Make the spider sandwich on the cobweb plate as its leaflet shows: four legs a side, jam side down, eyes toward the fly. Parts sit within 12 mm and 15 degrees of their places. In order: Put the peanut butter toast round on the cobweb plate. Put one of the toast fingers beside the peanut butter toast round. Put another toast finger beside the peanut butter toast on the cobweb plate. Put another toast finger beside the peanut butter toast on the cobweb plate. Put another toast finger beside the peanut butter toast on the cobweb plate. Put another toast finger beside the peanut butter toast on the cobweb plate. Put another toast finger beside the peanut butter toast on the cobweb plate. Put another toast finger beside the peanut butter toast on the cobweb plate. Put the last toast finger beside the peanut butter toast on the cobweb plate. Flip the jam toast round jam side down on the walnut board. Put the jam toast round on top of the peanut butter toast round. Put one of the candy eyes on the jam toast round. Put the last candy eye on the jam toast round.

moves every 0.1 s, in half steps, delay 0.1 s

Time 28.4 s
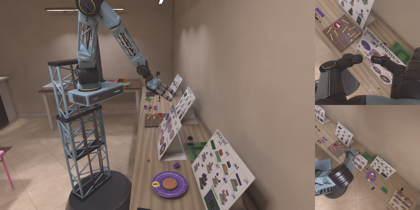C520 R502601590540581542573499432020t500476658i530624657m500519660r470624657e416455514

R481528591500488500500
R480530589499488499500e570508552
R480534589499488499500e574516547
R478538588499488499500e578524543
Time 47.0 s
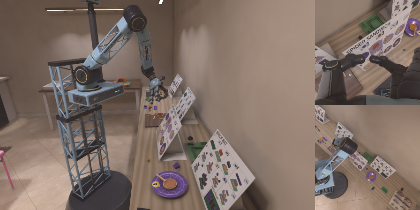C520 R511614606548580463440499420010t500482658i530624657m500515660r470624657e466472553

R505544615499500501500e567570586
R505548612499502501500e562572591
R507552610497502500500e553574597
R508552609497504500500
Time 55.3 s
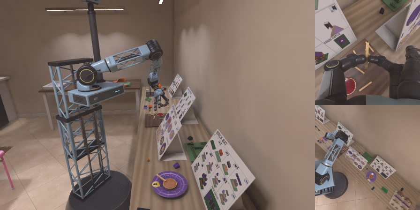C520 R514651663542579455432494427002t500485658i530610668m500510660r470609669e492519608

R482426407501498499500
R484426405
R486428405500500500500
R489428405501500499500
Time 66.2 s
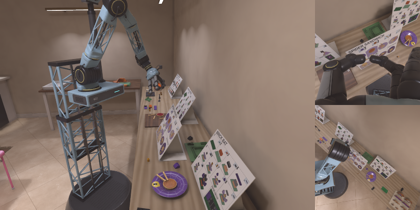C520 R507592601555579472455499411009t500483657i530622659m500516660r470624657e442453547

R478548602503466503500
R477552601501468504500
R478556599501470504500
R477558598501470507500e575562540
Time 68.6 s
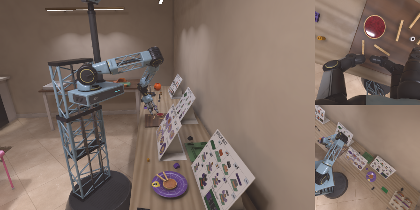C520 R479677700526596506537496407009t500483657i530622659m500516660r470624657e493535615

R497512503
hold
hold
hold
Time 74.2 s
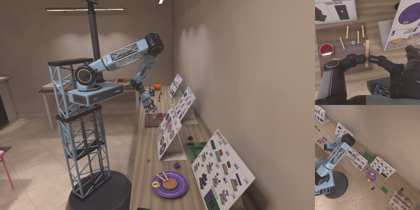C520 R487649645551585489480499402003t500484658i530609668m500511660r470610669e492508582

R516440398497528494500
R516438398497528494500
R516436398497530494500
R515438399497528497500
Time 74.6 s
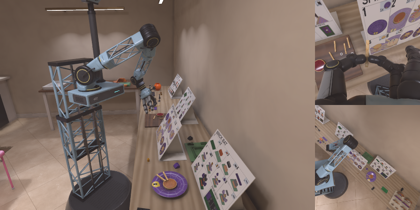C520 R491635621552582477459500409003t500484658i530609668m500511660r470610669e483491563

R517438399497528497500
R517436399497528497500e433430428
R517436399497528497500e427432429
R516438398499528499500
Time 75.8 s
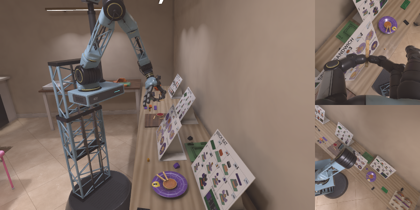C520 R501603561532582452418499443003t500484658i530609668m500511660r470610669e440458530

R519486384504530504500e463498458
R519502384504530504500e477512452
R519516387506528506500
R516532392506526506500
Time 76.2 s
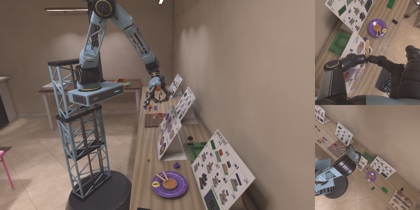C520 R504600538519584450408498461003t500484658i530609668m500511660r470610669e431457522

R516542395507524504500
R515556402507524504500
R515568405507524504500
R513580412507522504500e525570432
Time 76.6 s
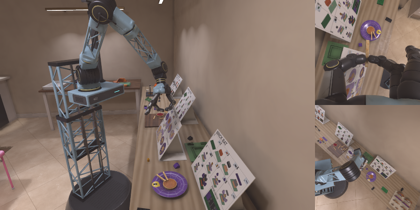C520 R508610514505588452402495480003t500484658i530609668m500511660r470610669e434469507

R512586419509518503500e525576432
R511592426510516501500e523578436
R509596431510516501500e524580442
R509600439510516501500e524584445
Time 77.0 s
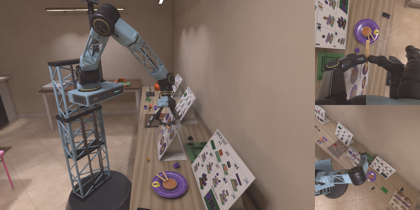C520 R510628498497591458400493493003t500484658i530609668m500511660r470610669e439485494

R508604443508514500500e521588447
R507608448508512500500
R507610450511512500500
R507608453511512500500
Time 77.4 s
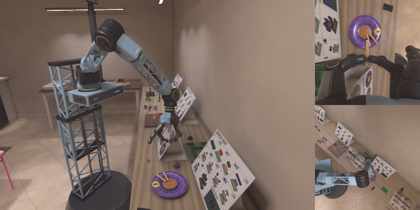C520 R511647488492593464400492502003t500484658i530609668m500511660r470610669e442498486

R507606456510510498500
R505598460507508499500
R505588466507508499500
R504570473504506499500
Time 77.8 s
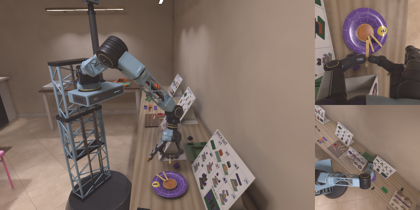C520 R513668480489595472401491509003t500484658i530609668m500511660r470610669e446517478

R503554480504504499500
R503534489
R500522494501502499500
R500508497
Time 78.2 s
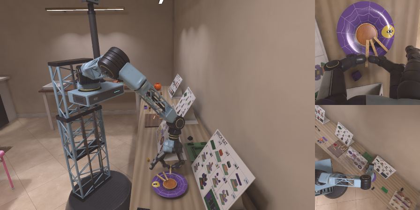C520 R513680475488596476401490512003t500484658i530609668m500511660r470610669e447527475

hold
R499500501
hold
hold
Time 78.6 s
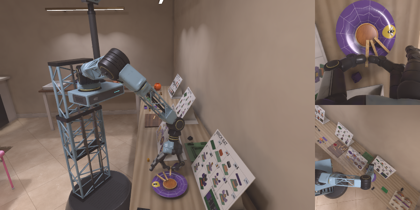C520 R513681475488596475401491513003t500484658i530609668m500511660r470610669e447528475

R501504501
R500510503e499512496
R500520503500498500500
R497526503
R499528501
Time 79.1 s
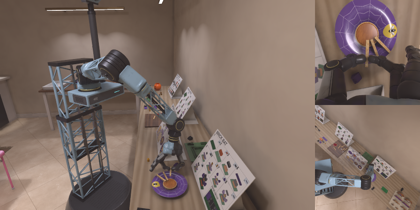C520 R513683475488596476401491512003t500484658i530609668m500511660r470610669e447530475

R499528501
R500522503
R500516503
R501508501
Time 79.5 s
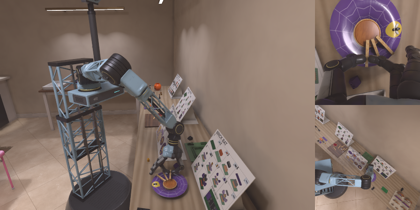C520 R513689476488596475401491512003t500484658i530609668m500511660r470610669e449534475

R500506500
hold
hold
hold
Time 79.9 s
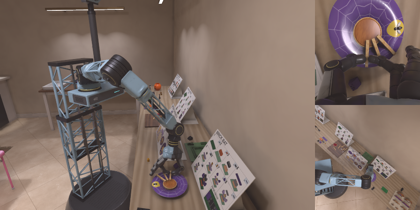C520 R513690476488596475401491512003t500484658i530609668m500511660r470610669e449535475

Rt500501499m500499499
Rt500499500m500499500
Rm500501500
Rt500499500
Rt500499500m500501500
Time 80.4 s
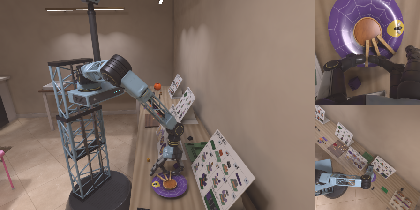C520 R513690476488596475401491512005t500483658i530609668m500512660r470610669e449535475

Rt500498500m500502500
hold
Ri500504498m500502500r500503498
R500496500t500501500i500509494m500502500r500509494
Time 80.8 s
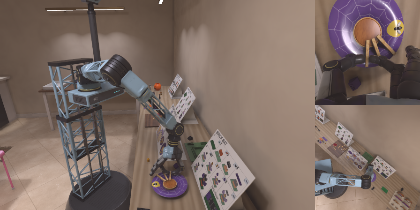C520 R513690476488596475401491512009t500482658i530610668m500514660r470610668e449535475

R500492500t500501500i500511492r500511491
R499480501i500509493r500509492
R500468506497498500500i500506495r500505496
R500448511i500504497r500509492
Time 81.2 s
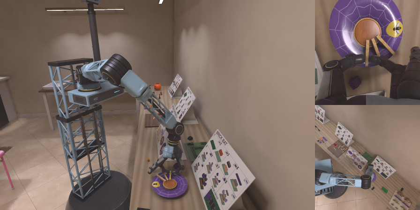C520 R513689476488596475401491512009t500482658i530620661m500515660r470618663e448534475

R497434520494496500500r500508493
R496416524492496500500i500501499r500504496
R496402533492494500500
R498392537490494502500e490410530
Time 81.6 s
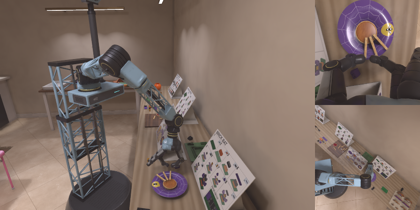C520 R513673480490595470401492509010t500483658i530624658m500515660r470624657e447517479

R495388540489492500500i500501499e489410534
R493388541487492502500
R493388541487492502500
R495388542487492502500
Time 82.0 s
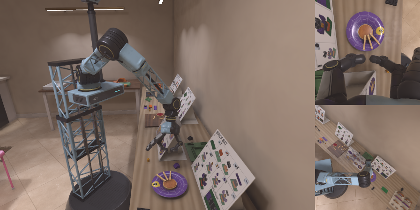C520 R512654487492593463400494505010t500483658i530624657m500515660r470625657e445503485

R495390545489492500500
R493390550489492500500
R492392554489492500500e474420553
R491394555489492500500
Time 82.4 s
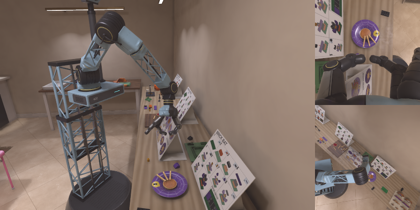C520 R510629497496589454400495499010t500483658i530625657m500515660r470625657e440481498

R489396557490492499500
R489396559490490499500
R489398565490490499500
R488402567493490499500
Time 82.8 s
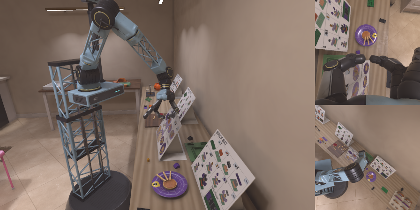C520 R509610507500586449400496493010t500483658i530625657m500515660r470625657e435469508

R488404569493490499500e458436563
R488406572493488499500
R487410576493488499500
R487414579493488499500
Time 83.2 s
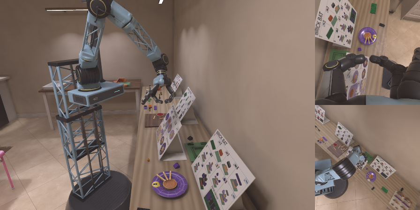C520 R506591521506583444401497485010t500483658i530625657m500515660r470625657e426455521

R485416584494488497500
R487420588494488497500
R485428592494488497500e454462570
R485436598496486499500e458468565
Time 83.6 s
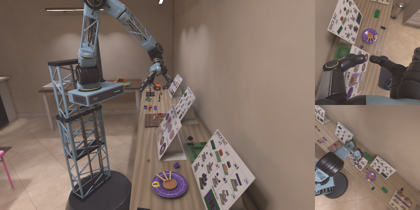C520 R503574537513580441403499477010t500483658i530625657m500515660r470625657e416444537

R487444602497486497500e461472563
R488454606499484499500
R490468610499482499500
R493484613500482500500
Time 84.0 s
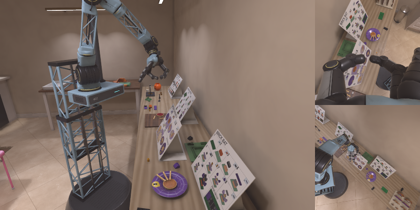C520 R500561560522578441406500465010t500483658i530625657m500515660r470625657e407437553

R495496613500480500500
R497510612501480501500
R500522609501478501500
R502532603503478503500e579528496
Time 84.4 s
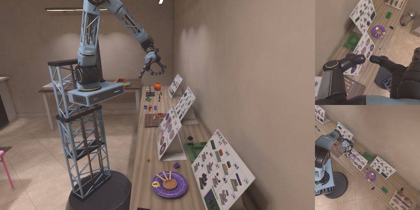C520 R499561583529577444412500453010t500483658i530625657m500515660r470625657e415439556

R508542595503480503500
R511550589503480503500
R512560590503478503500
R512566593503476503500
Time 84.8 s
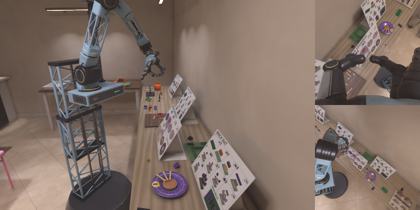C520 R500568600535578448418499442010t500483658i530625657m500515660r470625657e429444557

R514574589501476504500
R516580583501476504500e604564532
R519584580501478504500
R522586578503478503500
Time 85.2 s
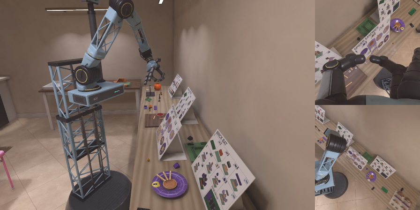C520 R503583618540579454429496430010t500483658i530625657m500515660r470625657e449455563

R522590575503476503500
R520592571503476503500
R522594566501478504500e575578540
R525596563501478504500e571582542
